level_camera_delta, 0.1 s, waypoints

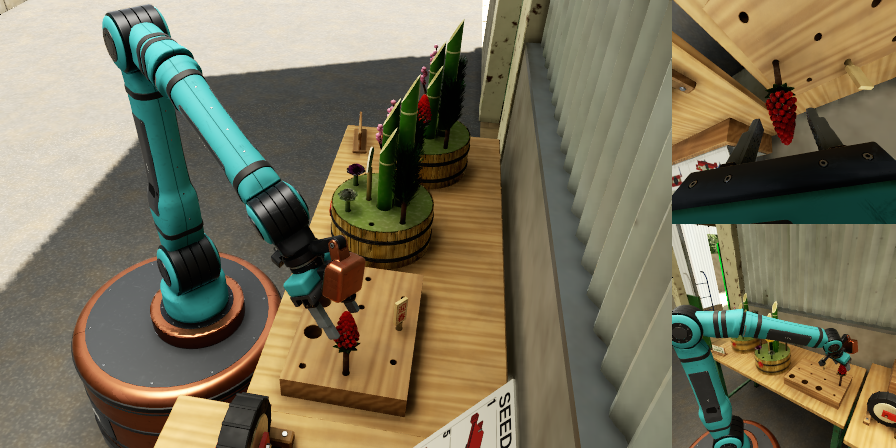R 10 776 719, 47 84 -27, 50 0 87, 61. Camera 971, 0 62 79, 100 0 0

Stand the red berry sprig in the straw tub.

R510543493500500500492
